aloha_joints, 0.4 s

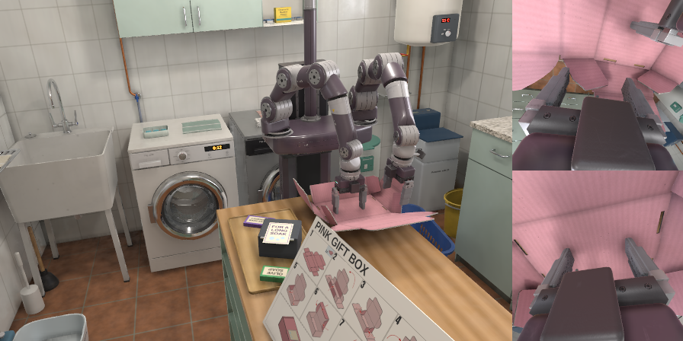R joints -25 37 30 92 0 21 25, 408 -26 15, 0 0 -100, 1 -100 0, 92. L joints -9 39 23 79 2 48 -78, 474 116 80, -16 0 -99, -99 -7 16, 94. Torso joints 759. Base. Camera 1630 -613 746, -90 19 -39, 23 97 -6
[-0.160, 0.683, 0.403, 1.372, 0.036, 0.839, -1.367, 1.00, -0.440, 0.645, 0.527, 1.608, -0.005, 0.359, 0.436, 0.98, 0.759, 0.000, 0.000, 0.000]

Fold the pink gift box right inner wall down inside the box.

[-0.167, 0.583, 0.426, 1.476, 0.045, 0.878, -1.429, 1.00, -0.440, 0.669, 0.534, 1.595, -0.005, 0.339, 0.434, 0.98, 0.758, 0.000, 0.000, 0.000]
